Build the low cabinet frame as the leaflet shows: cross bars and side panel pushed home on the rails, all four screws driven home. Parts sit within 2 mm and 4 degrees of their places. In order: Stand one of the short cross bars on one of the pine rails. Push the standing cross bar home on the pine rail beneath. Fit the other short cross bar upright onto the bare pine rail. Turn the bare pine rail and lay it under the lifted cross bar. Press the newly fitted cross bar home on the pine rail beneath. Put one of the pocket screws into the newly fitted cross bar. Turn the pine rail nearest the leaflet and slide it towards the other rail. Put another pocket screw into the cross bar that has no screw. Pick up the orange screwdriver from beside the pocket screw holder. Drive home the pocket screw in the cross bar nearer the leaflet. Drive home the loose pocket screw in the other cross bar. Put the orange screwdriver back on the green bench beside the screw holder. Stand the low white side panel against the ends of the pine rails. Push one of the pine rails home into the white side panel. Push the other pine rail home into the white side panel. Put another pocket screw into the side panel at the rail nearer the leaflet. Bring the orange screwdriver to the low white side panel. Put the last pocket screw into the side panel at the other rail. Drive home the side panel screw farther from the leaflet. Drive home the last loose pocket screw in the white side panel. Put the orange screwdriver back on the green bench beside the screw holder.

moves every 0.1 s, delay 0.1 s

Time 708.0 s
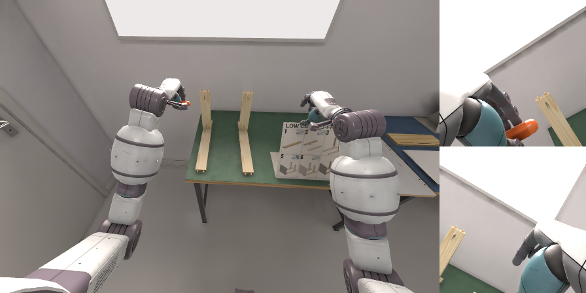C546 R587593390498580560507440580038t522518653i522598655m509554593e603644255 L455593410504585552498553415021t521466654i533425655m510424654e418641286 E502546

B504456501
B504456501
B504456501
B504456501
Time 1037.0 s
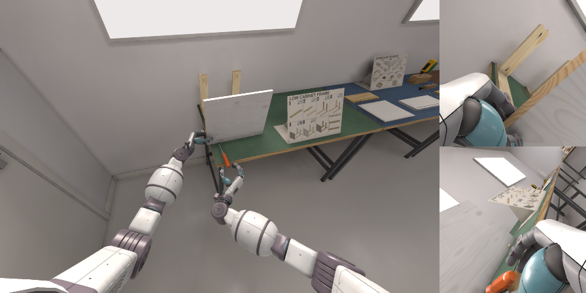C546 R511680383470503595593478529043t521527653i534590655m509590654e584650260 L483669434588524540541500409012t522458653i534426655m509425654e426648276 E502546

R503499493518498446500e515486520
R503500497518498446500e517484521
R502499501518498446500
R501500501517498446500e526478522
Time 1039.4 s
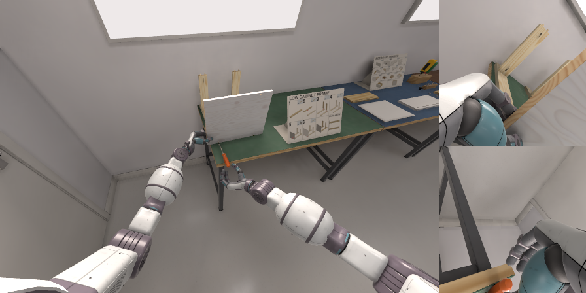C546 R511680380469501595434572478044t521526653i534590655m509590654e619634253 L483669434588524540541500409012t522458653i533426654m509425654e426648276 E502546

R501500500515502454500
R500499501516502450500e459525493
R499500500517502448500
R498500500517501447500
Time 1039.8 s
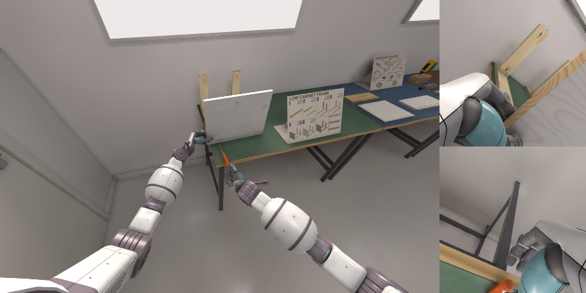C546 R513680381469501595493600497044t521526653i534591655m509590654e606644248 L483669434588524540541500409012t522458653i533426654m509425654e426648277 E502546

R498499500517501446500e468512510
R498499502518501446500
R496500505518501446500
R495499509518501446500
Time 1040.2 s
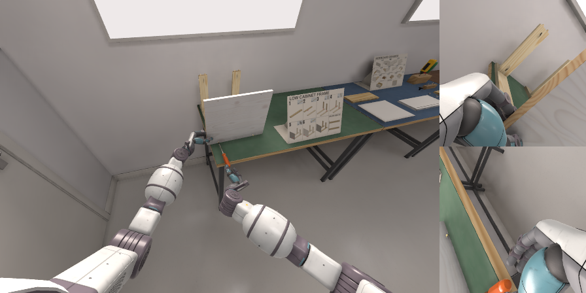C546 R513680381469501595562576519044t521526653i534591655m509590654e595649251 L483669434588524540541500409012t522458653i533426654m509425654e426648276 E502546

R494499511518500446500
R494500511518500446500
R494500511518499447500
R495500509515499454500
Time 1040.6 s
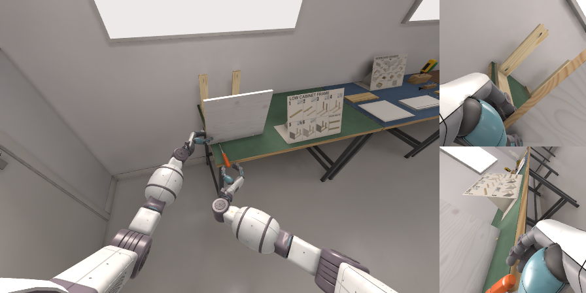C546 R512680385471501596596507529044t521526653i534591655m509590654e587648262 L483669434588524540541500409012t522458653i533426654m509425654e426648276 E502546

R497500506509499473500
hold
hold
hold
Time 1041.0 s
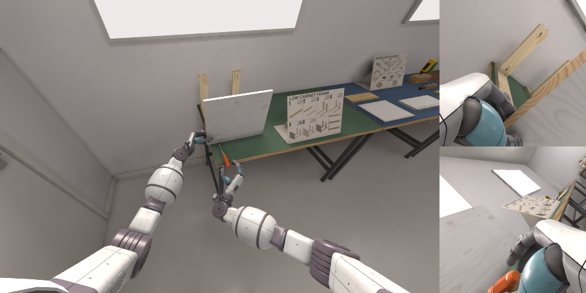C546 R511679387471500596592472528044t521526653i534591655m509590654e584646268 L483669434588524540541500409012t522458653i533426654m509425654e426648276 E502546

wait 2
R499500501t500501500i500498500m500499500
Rt500505500i500495500m500496500
Ri500495500
Ri500494500m500496500
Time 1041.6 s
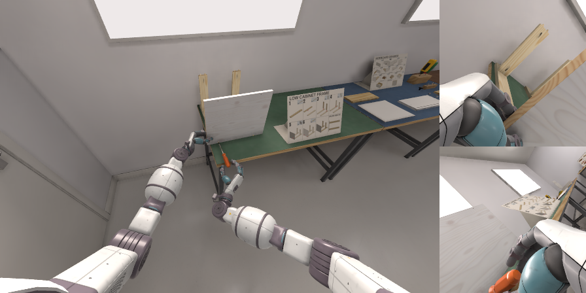C546 R510680387470500596592473528039t521528653i534588655m509588654e584646268 L483669434588524540541500409012t522458653i533426654m509425654e426648276 E502546

Rt500504500i500494500m500496500
Ri500494500m500496500
Rt500503500i500494500m500496500
Rt500504500i500494500m500496500
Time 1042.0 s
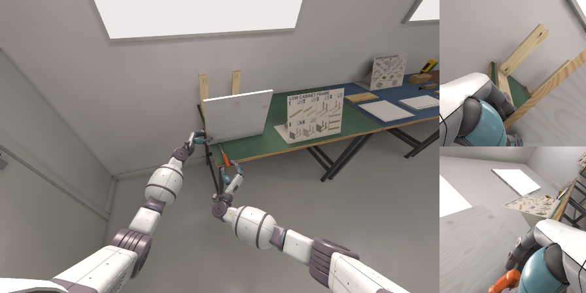C546 R510680387470500596592473528029t521533653i534580655m509583654e584646268 L483669434588524540541500409012t522458653i533426654m509425654e426648276 E502546

Rt500504500i500494500m500496500
Rt500504500i500494500m500496500
Rt500504500i500497500m500496500
Rt500499500i499500499m500496500
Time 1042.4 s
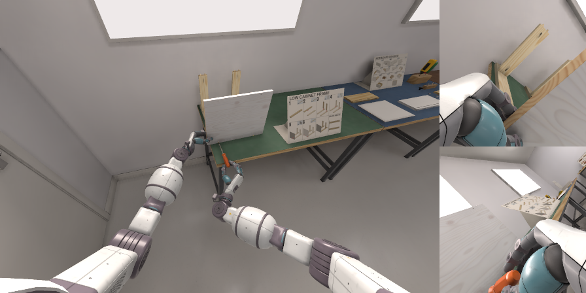C546 R510680387470500596592473528020t521536653i534575655m509578654e584646268 L483669434588524540541500409012t522458653i533426654m509425654e426648276 E502546

Rm500496500
Rm500496500
Rm500496500
Ri500501500m500495500
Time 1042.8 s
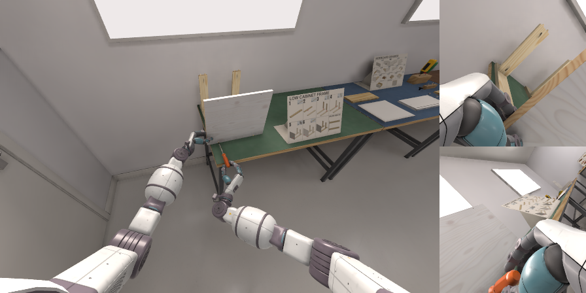C546 R510680387470500596592473528019t521535653i533576654m509574654e584646268 L483669434588524540541500409012t522458653i533426654m509425654e426648276 E502546

Rm500495500
Rt500502500m499500500
Rt501511498i500496499m500498498
Rt501516496i499493498m499496497
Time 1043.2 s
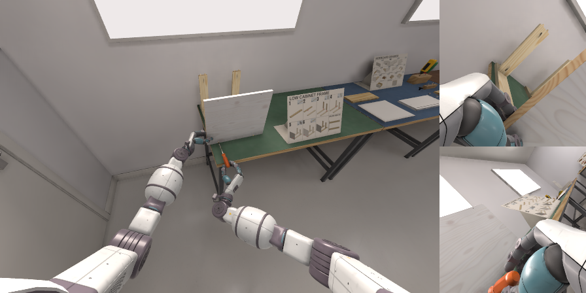C546 R510680387470500596592473528018t521535653i533577654m509571655e584646268 L483669434588524540541500409012t522458653i533426654m509425654e426648276 E502546

Rm500494497
R500500501t501514496i499493498m499493497
R500499502t502517495i499491497m500491496
R499499503500500502500t502518495i499490497
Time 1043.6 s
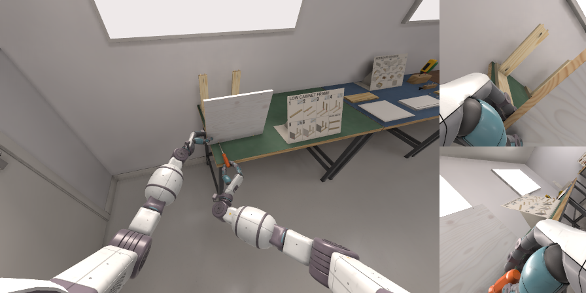C546 R510680387471500596592473528013t521539653i534575654m509570654e584646268 L483669434588524540541500409012t522458653i533426654m509425654e426648276 E502546

R498499504496500515500t502519494i498490497m499491496
R498499504491501530500t502522492i498489496m499490495
R497498504488501539500t503525491i498488496m499488494
R497498504487501540500t506527491i498488496m499487494
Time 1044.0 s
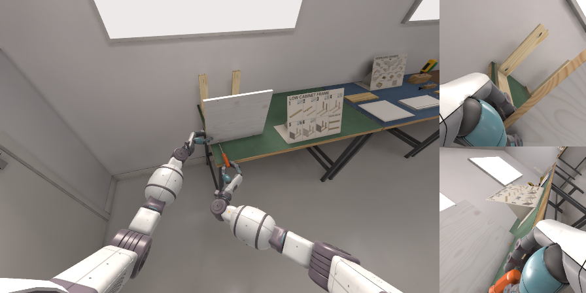C546 R510679388471500596596500529012t518539652i534573654m509571654e583648266 L483669434588524540541500409012t522458653i533426654m509425654e426648277 E502546

R498499504487501540500t508526491m499486493
R498499504487501541500
R498500503487501541500
R497500503487501541500t510526491m498485493
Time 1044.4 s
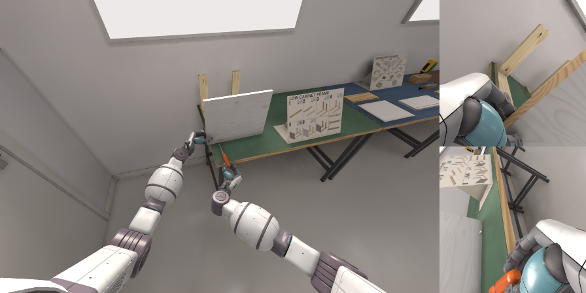C546 R510679388472500596581554523012t517539652i534573654m510572654e585650260 L483669434588524540541500409012t522458652i533426654m509425654e426648277 E502546

R497500503487501541500
R497499503487501541500
R498498503487500541500
R498498504487500541500
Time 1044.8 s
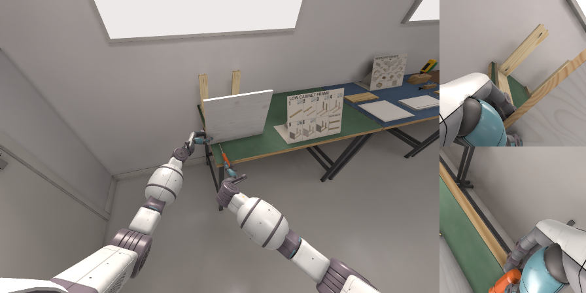C546 R509679388473502596539591509012t518540652i534573654m508571653e588651255 L483669434588524540541500409012t522458652i533426654m509425654e426648277 E502546

R499498504487500541500
R498499504488500541500
R498499504488500541500t511526491i497488495m500487494
R498499504487500542500e525489502
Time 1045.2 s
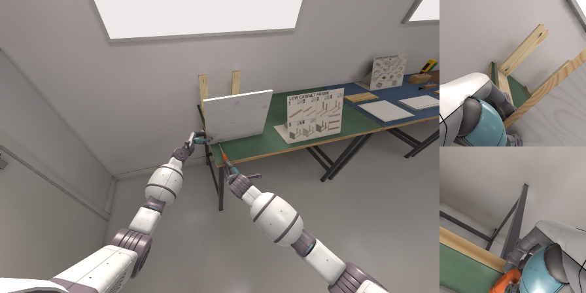C546 R509679388473502596485599494011t518540652i534573654m508570653e595649252 L483669434588524540541500409012t522458652i533426654m509425654e426648277 E502546

R499499504487500542500
R499498504488499540500
R499498505491499534500e539470523
R500498505492500528500e541462533
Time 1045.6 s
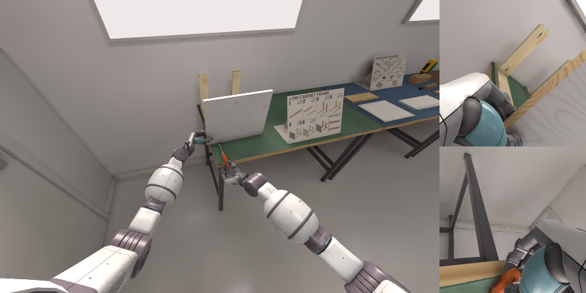C546 R509678388472503596437574479012t519540652i535574654m509570654e605644252 L483669434588524540541500409012t522458652i533426654m509425654e426648277 E502546

R499498505493500524500e542453544
R498498505494499522500e540445554
R500499506495499518500t511526491i496486495e534440559
R501499506495500515500e526438561
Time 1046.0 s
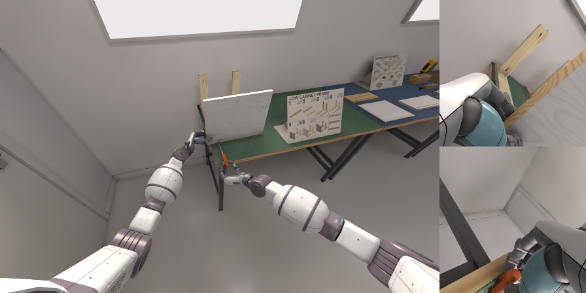C546 R509678388471503596417549474012t519540652i534574654m509570654e619630264 L483669434588524540541500409012t522458652i533426655m509425654e426648277 E502546

R501499505496500513500t506526491i497488496m499488494e517444556
R500499505496500513500e508456545
R499499505496499513500e501469534
R500498505496499514500e498477526 Lt502476491m499515493
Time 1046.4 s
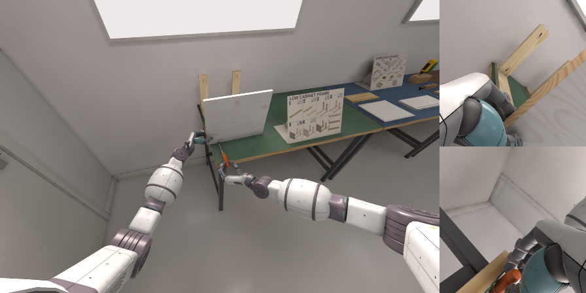C546 R509678388472503596409532472012t517540652i534574654m508571654e627612281 L483669434588524540541500409012t522458652i533426655m509425654e426648277 E502546

R500498506494500523500e493486522
R500498506491501533500e487497517
R499498505489501540500
R499498505488501541500
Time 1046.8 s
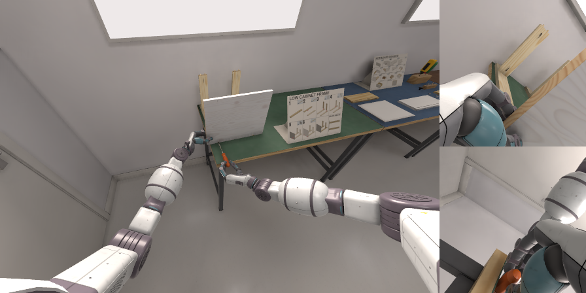C546 R510678388471503596404497471011t516540652i534573654m508571654e625607288 L483669434588524540541500409012t521458652i533426655m509425654e426648277 E502546

R499499505488501541500
R499499505489502542500e471528500
R500500505489502542500e468530498
R500500505489502541500e466531495
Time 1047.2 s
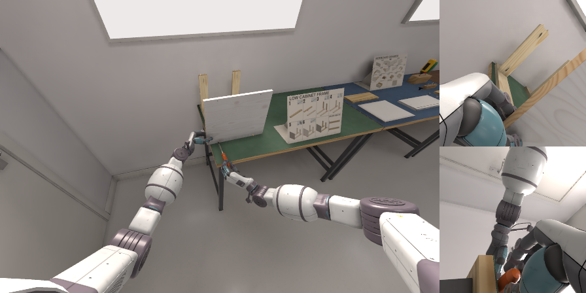C546 R510678388469504595422442477011t519540652i534574654m508569653e617615288 L483669434588524540541500409012t522458652i533426655m509425654e426648277 E502546

R500500505489503541500e465532492
R499500505489503541500e464531490
R499501504488503541500e464530489
R499500504488503540500i497486495m500491496e466527488
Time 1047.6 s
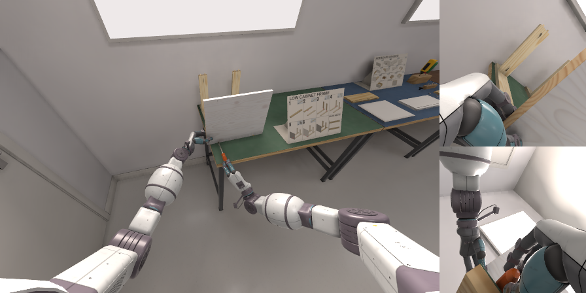C546 R510678388469503595465407491011t520540652i534575654m508568653e605626286 L483669434588524540541500409012t521458652i533426655m509425654e426648277 E502546

R499501503488504540500e468525487
R499501503489504539500
R500501503492503527500
R500500503
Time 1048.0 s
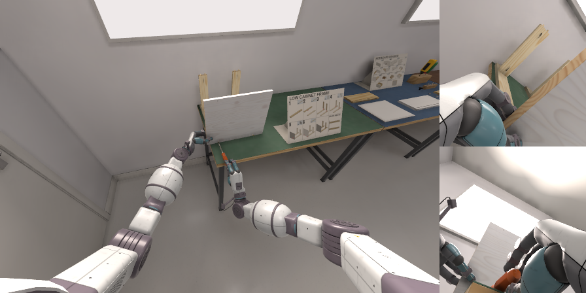C546 R510679389469502595517402508009t515542651i534574654m508569653e594636280 L483669434588524540541500409012t521458652i533426655m509425654e426648277 E502546

hold
R499499503500501501500
hold
Rt511524492
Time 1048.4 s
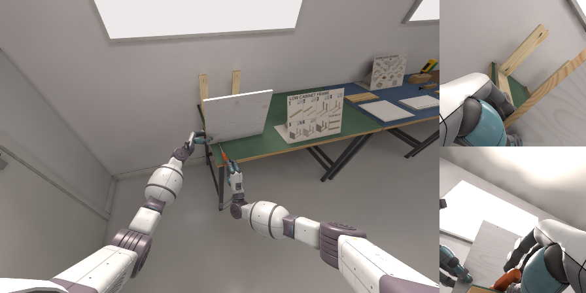C546 R510679389470502595521403509009t515542651i534574654m508569653e592638279 L483669434588524540541500409012t521458652i533426655m509425654e426648277 E502546

L502500497
R500500503499500504500 L502500496
R500500503495500516500
R499500503491501529500t512524492i497486495e486510492
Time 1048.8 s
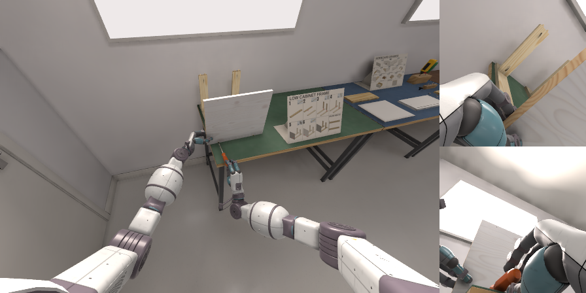C546 R510679389470502595524404510009t515542651i534574654m508569653e591638279 L483669434588524540541500409012t521457652i533426655m509424654e426648276 E502546

R499499503488502537500
R499499503487502538500 Lt503477492i497518493
R498500503487501539500e487511487
R498500503488502539500t513524492
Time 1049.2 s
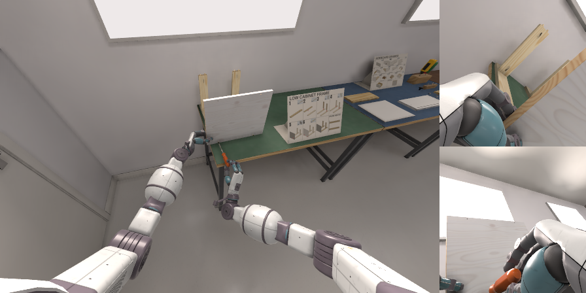C546 R510679389469503595566428523009t515542651i534574654m508568653e587643274 L483669434588524540541500409012t522457652i533426655m509424654e426648276 E502546

R498500503487502539500
R497500503487502539500e494509486
R497499503487501539500
R497499503487501538500t514524492i497485495
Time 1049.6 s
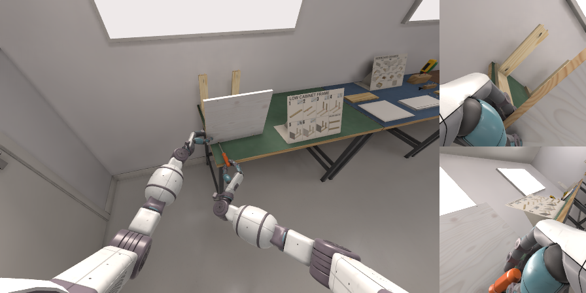C546 R510679389469502595592476530009t515542651i534574654m508568653e584646268 L483669434588524540541500409012t522457652i533425655m509424654e426648276 E502546

R498499503487501538500e499506487
R497499502487502539500
R497499503487501539500e502503488
R497499503487501539500t515524491i495484493
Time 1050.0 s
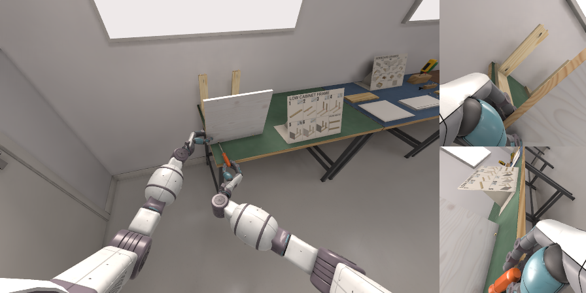C546 R510679389470502595591530528007t516543651i536575654m508567652e584649262 L483669434588524540541500409012t521457652i533426655m509425654e426648276 E502546

R498498503487501538500e507501490
R497498502488500536500
R497498502492499524500t515523492i496484495
R497499502496499511500
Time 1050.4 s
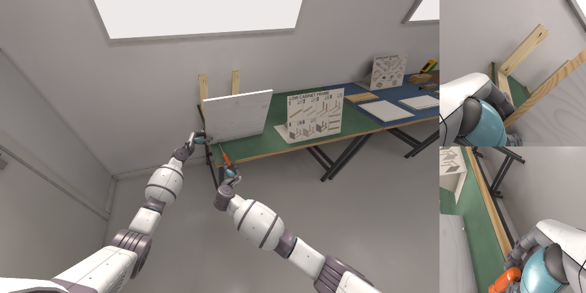C546 R510679389470502595565573519007t517543651i535576654m508567652e586650257 L483669434588524540541500409012t521457652i533426655m509425654e426648276 E502546

hold
Ri496481493m500495498
hold
R498500503502499494500
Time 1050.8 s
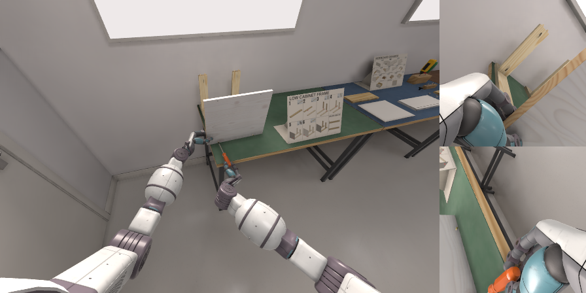C546 R510679389470502595563576518006t518544651i536577654m508564652e587651256 L483669434588524540541500409012t522457652i533426655m509424654e426648276 E502546

R497500502506499482500i495480492m500497498
R497501501508499476500e494499511
R496501500507499479500m500499499
R497500500504499486500t504512496i497489496
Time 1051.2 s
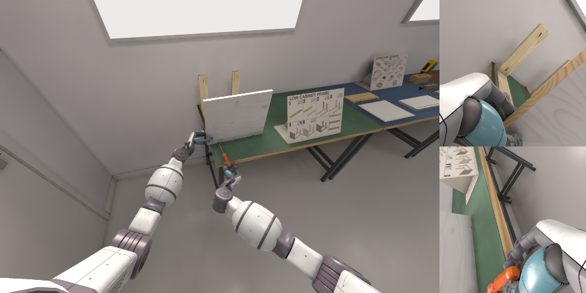C546 R509679388470502595578558523006t522543652i535578654m508562650e585650257 L484669433588524540541500409012t522457652i533426655m509425654e426648276 E502546

Rt497500500i500499500m500501501
Rt497500500i501500500m500502501
Rt498500500
Rt500500499i500500499m500503501
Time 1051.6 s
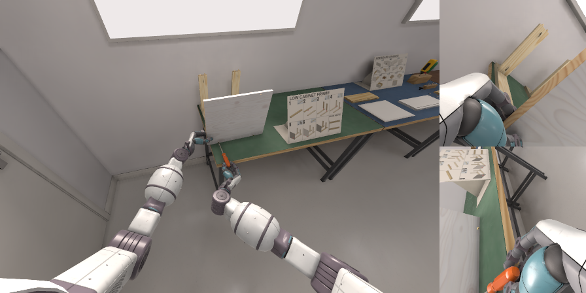C546 R509680388470503595583550525009t520541652i536579655m508563651e584650258 L483669433588524540541500409012t522458652i533426655m509425654e426648276 E502546

R500500501t500499500i499500500m500503501
Rt500495500i499504500m500508501
Rt501490501i499507500m501516502
Ri499508500m501519502
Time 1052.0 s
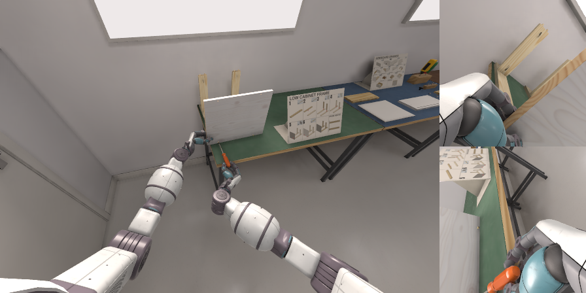C546 R509680388469503595583550525015t520539652i536582655m508568651e584650259 L484669433588524540541500409012t522458653i533426654m509425654e426648276 E502546

Rt501495501i498504500m501517502
Rt500499501i499500500m500506502
Ri499497500m500500501
R501500497504499489500t500496500i500502500m500503500
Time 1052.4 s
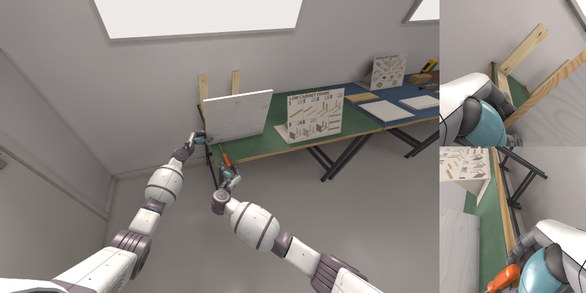C546 R509680388469503595583550525033t521532653i534587654m509585654e584650259 L484669433588524540541500409012t522458653i533426654m509425654e426648276 E502546

R503500493510499469500t500494500i500505500m500506500e500497508
R504500489515499453500i500505500m500506500e502494512
R505499489518498448500i500502500e503493515
R504499488518498447500e506492514
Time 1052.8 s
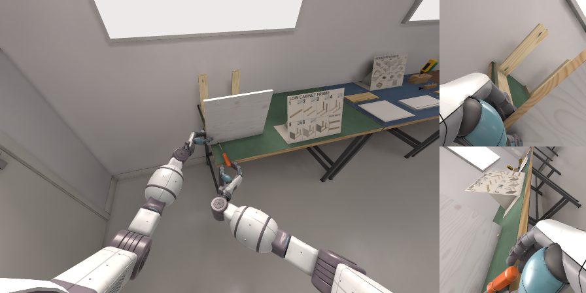C546 R510680385469503595595505530043t521527653i534590654m509590654e585649261 L484669433588524540541500409012t522458653i533426654m509425654e426648276 E502546

R504500488518498447500e509491515
R503499490518498447500e512488517
R503500495518498447500e514486520
R502499499518498447500e516483522
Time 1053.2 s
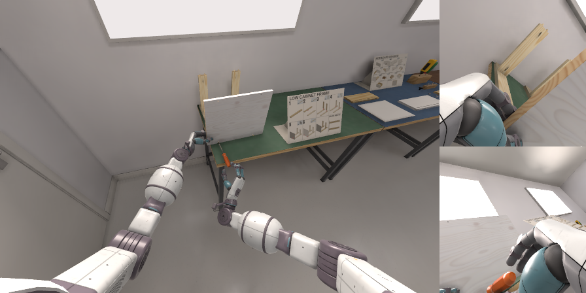C546 R511679381470503595571434525043t521526653i534590654m509590654e589645267 L484669433588524540541500409012t522458653i533426654m509425654e426648276 E502546

R501500500518498447500
R501500501518498447500e526477521
R500500500517497447500
R501500501517497447500e537468520
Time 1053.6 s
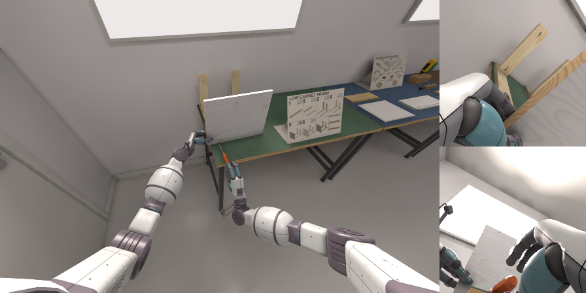C546 R511679381471502596507400504043t521526653i534590654m509590654e596638275 L484669433588524540541500409012t522458653i533426654m509425654e426648276 E502546

R502499500517497446500
R502499500516498446500e541461516
R501500499516498446500
R500499500516497447500
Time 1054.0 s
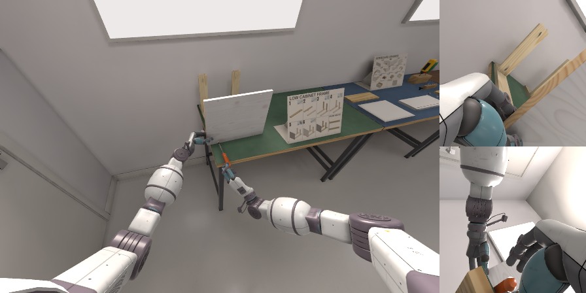C546 R511680381471501596438424482043t521526653i534590654m509590654e611626281 L484669433588524540541500409012t522458653i533426654m509425654e426648276 E502546

R501500499516497446500e537461507
R501499499515498448500
R501499499514498450500
R501500498512498456500e520489489
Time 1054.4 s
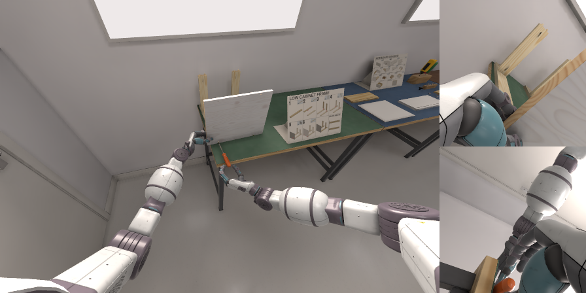C546 R512680381471500596405489471043t521526653i534590654m509590654e625612283 L484669433588524540541500409012t522458653i533426654m509425654e426648276 E502546

R501498499508498469500
R500499499504499482500
R499499500502500488500
R500500500503500489500
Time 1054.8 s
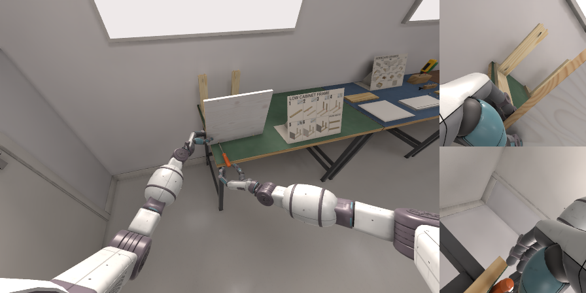C546 R512679381470501595409530471043t521526653i534590654m509590654e630611278 L484669433588524540541500409012t522458653i533426654m509425654e426648276 E502546

R500500500503500489500
R500500499503500489500
R498499498503499489500
R499500498503500489500e480540458
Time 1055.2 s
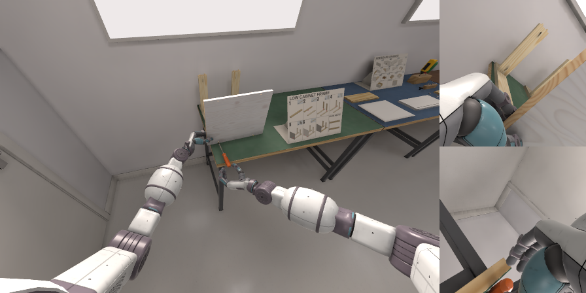C546 R511679381470501595415545473043t521526653i534590654m509590654e629619268 L484669433588524540541500409012t522458653i533426654m509425654e426648276 E502546

R501500500504500489500e476539459
R502502499505501484500e472539461
R502501500507501478500
R501502500508501475500e467532472
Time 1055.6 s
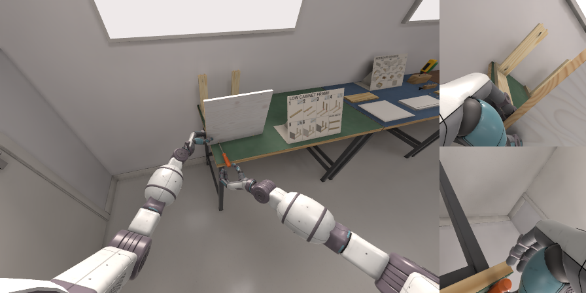C546 R511679381469501595427563475043t521526653i534590654m509590654e621633254 L484669433588524540541500409012t522458653i533426654m509425654e426648276 E502546

R501500500509501474500
R499500499510501468500
R499501499512501461500e464523488
R499500500515501454500
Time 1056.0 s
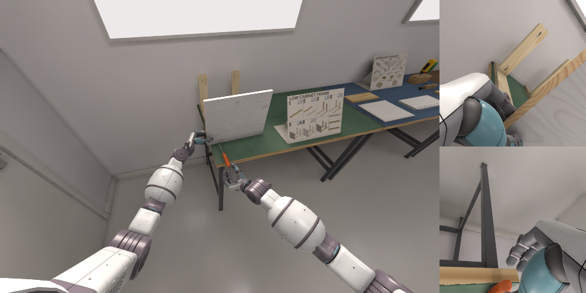C546 R512680380469501595459590485043t521526653i534590654m509590654e610643246 L484669433588524540541500409012t522458653i533426654m509425654e425648276 E502546

R499500500516501450500e463518497
R498499500517501448500
R498499500517501447500
R498499502518501447500e471509511
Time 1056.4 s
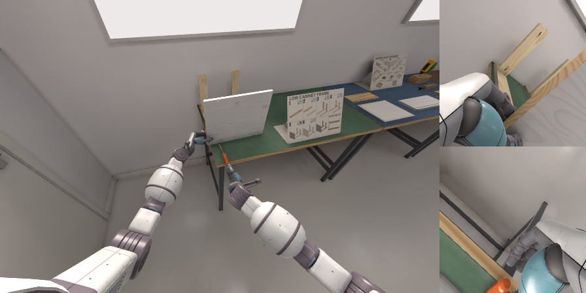C546 R513680381469501595526596507043t521526653i534590654m509590654e597649246 L484669433588524540541500409012t522458653i533426654m509425654e426648276 E502546

R496499506518501447500
R494500509518500448500
R494499511518500447500
R494500510518500447500
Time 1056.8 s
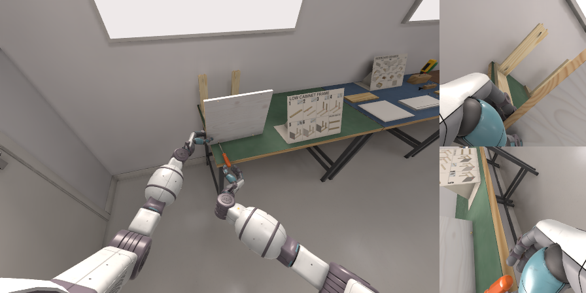C546 R512680383470501595583550526043t521526653i534590654m509590654e588651252 L484669433588524540541500409012t522458653i533426654m509425654e426648276 E502546

R495499510518500447500
R495499509514499459500
R497499505508499478500
hold
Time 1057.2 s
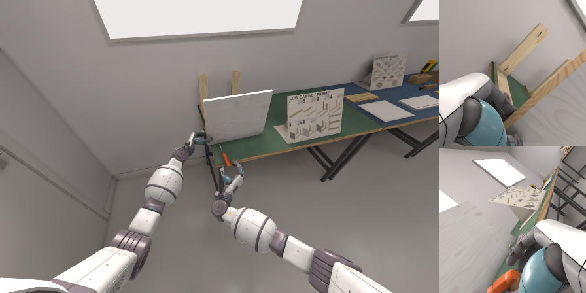C546 R511679387471501596595485529043t521526653i534590654m509590654e583649262 L484669433588524540541500409012t522458653i533426654m509425654e426648276 E502546

hold
R499500500
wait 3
R499500501
hold
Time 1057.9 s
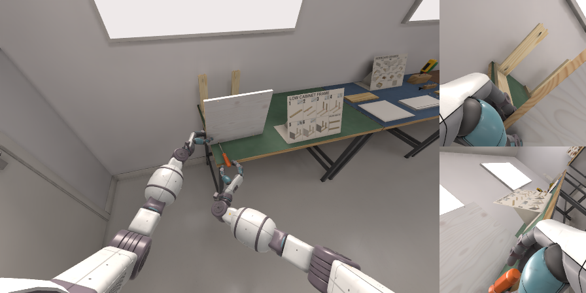C546 R510679387470500595594483529043t521526653i534590654m509590654e583649263 L484669433588524540541500409012t522458653i533426654m509425654e426648276 E502546

hold
hold
R501500500t501502500i500499500m500499500
R502500500t501505500i500495500m500495500
hold
